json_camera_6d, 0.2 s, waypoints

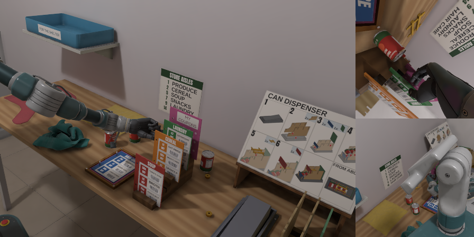R -74 81 1280, 80 35 -48, 56 -16 82, 15, tips 15 32 124, 24 62 125, 6 62 125, -10 40 66, -21 39 59. Base. Camera 861, 10 -88 -47
{"arm": {"position": [-0.074, 0.081, 1.280], "rotation": [-0.214, 0.922, 0.322, 0.556, -0.155, 0.816], "gripper": 0.015, "thumb": [0.015, 0.032, 0.124], "index": [0.024, 0.062, 0.125], "middle": [0.006, 0.062, 0.125], "ring": [-0.010, 0.040, 0.066], "little": [-0.021, 0.039, 0.059]}, "base": [0.000, 0.000, 0.000]}

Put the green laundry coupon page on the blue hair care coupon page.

{"arm": {"position": [-0.061, 0.086, 1.273], "rotation": [-0.218, 0.922, 0.321, 0.553, -0.155, 0.819], "gripper": 0.008, "thumb": [0.015, 0.036, 0.124], "index": [0.024, 0.058, 0.125], "middle": [0.006, 0.057, 0.125], "ring": [-0.010, 0.040, 0.066], "little": [-0.021, 0.039, 0.059]}, "base": [0.000, 0.000, 0.000]}
